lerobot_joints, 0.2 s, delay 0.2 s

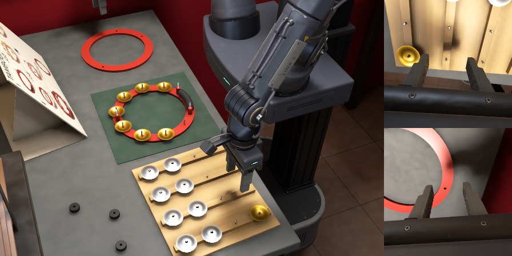R joints 20 27 -7 99 -21 47 -24, 430 -402 911, 0 0 -100, 21 -98 0, 44. L joints 38 16 2 122 -30 34 -9, 307 400 884, 0 -1 -100, 5 -100 1, 56. Torso joints 528. Camera 681 1041 1766, -27 -66 -70, -93 37 0
{"right_j1.pos": 19.6, "right_j2.pos": 26.6, "right_j3.pos": -6.6, "right_j4.pos": 99.0, "right_j5.pos": -20.8, "right_j6.pos": 47.4, "right_j7.pos": -24.3, "right_grip.pos": 40, "left_j1.pos": 37.9, "left_j2.pos": 15.7, "left_j3.pos": 2.0, "left_j4.pos": 121.8, "left_j5.pos": -29.9, "left_j6.pos": 34.0, "left_j7.pos": -9.2, "left_grip.pos": 51, "t1.pos": 528.0}

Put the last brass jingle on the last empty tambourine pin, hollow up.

{"right_j1.pos": 19.6, "right_j2.pos": 26.7, "right_j3.pos": -6.6, "right_j4.pos": 99.0, "right_j5.pos": -20.8, "right_j6.pos": 47.4, "right_j7.pos": -24.3, "right_grip.pos": 40, "left_j1.pos": 51.1, "left_j2.pos": 18.4, "left_j3.pos": 3.6, "left_j4.pos": 115.4, "left_j5.pos": -26.2, "left_j6.pos": 33.8, "left_j7.pos": -24.6, "left_grip.pos": 51, "t1.pos": 528.1}
